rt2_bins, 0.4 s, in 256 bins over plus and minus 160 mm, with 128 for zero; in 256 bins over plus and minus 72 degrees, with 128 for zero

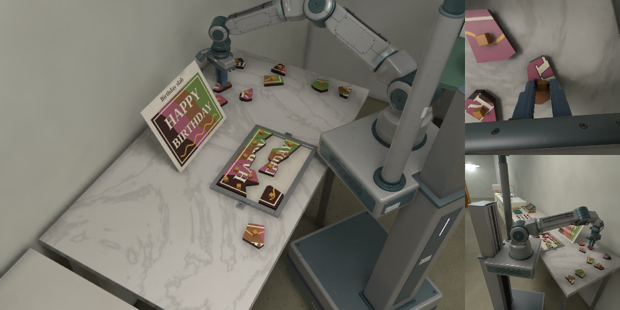R 638 334 34, 0 0 -100, 97 22 0, 19. Base. Camera -635 915 1124, 61 -30 -73, -44 -90 0

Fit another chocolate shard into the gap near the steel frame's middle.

0 128 128 127 128 128 128 210 128 128 128
